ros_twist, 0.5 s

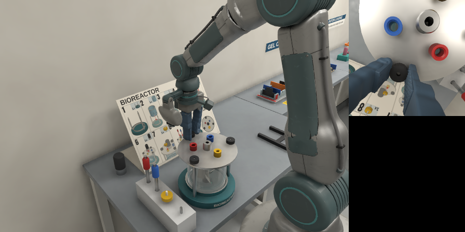R 457 -31 184, -1 0 -100, -13 99 0, 26. Base. Camera -100 491 698, 67 -56 -49, -66 -75 -4

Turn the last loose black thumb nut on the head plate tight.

twist: {linear: {x: 0.024, y: -0.013, z: 0.000}, angular: {x: 0.00, y: 0.00, z: -2.21}}
gripper: {position: 0.000}
cmd_vel: {linear: {x: 0.000, y: 0.000}, angular: {z: 0.000}}
